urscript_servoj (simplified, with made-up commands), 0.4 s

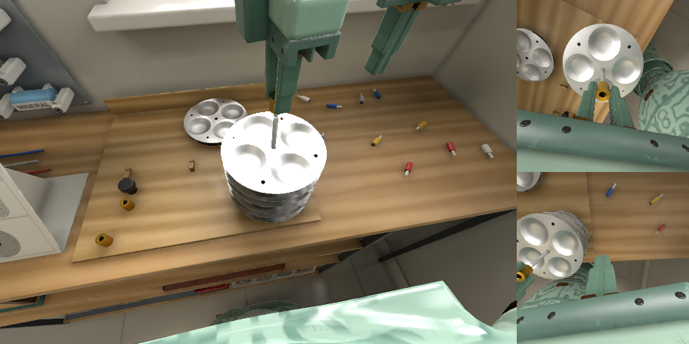R joints 132 49 -88 113 -110 132 9, 425 -215 284, 0 1 -100, 18 -98 0, 0. L joints 138 -1 -96 88 159 -105 38, 401 -76 266, 1 0 -100, -98 -17 -1, 20. Torso joints 237. Base. Camera 180 -12 438, 54 -9 -84, -17 -99 0
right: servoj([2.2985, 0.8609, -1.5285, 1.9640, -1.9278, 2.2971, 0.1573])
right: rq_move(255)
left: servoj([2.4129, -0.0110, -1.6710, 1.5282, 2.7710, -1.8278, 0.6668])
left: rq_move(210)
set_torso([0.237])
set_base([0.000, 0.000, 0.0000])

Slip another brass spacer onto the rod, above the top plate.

left: servoj([2.3981, -0.0094, -1.6757, 1.5455, 2.7459, -1.8072, 0.6686])
left: rq_move(232)
